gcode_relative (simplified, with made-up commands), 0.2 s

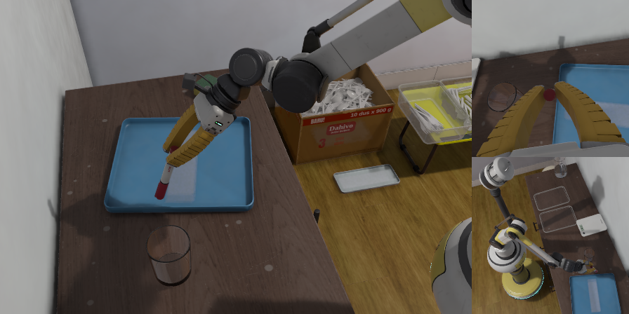R 723 167 996, 46 50 -73, 74 -68 0, 16. Camera 228 708 1725, 37 -60 -71, -85 -52 -1

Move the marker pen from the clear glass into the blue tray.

G91 G1 X6.6 Y-11.2 Z-20.8 A0.3 B-1.0 C0.0 S11.1
